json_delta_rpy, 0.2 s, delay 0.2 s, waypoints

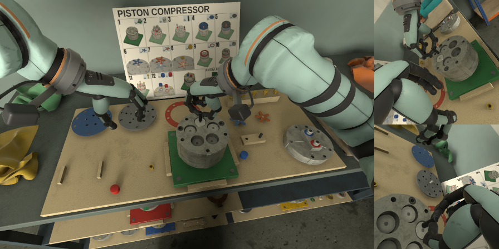R 475 -38 161, 0 0 -100, 60 80 -1, 0, tips 14 29 90, 17 45 92, 6 37 53. L 430 115 198, -1 0 -100, -44 90 1, 38, tips 13 -13 105, 18 -64 106, 3 -64 105. Base. Head -1 37. Camera 206 -1 460, 63 -1 -78, -2 -100 0

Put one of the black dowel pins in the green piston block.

{"right": {"position": {"x": -8.3, "y": 47.4, "z": -6.5}, "rotation": {"roll": 0.5, "pitch": -0.1, "yaw": 0.1}, "grip": 0.01, "thumb": {"thumb_x": 1.0, "thumb_y": 5.5, "thumb_z": -2.2}, "index": {"index_x": 0.1, "index_y": -5.9, "index_z": -3.4}, "middle": {"middle_x": 0.0, "middle_y": 0.1, "middle_z": 0.0}}, "left": {"position": {"x": -0.2, "y": -0.3, "z": 0.4}, "rotation": {"roll": 0.0, "pitch": -0.1, "yaw": 0.0}, "thumb": {"thumb_x": 0.2, "thumb_y": 0.9, "thumb_z": 0.0}, "index": {"index_x": 0.0, "index_y": -0.7, "index_z": -0.1}}, "base": {"forward": 0.7, "left": -1.0, "turn_left": 0.0}}
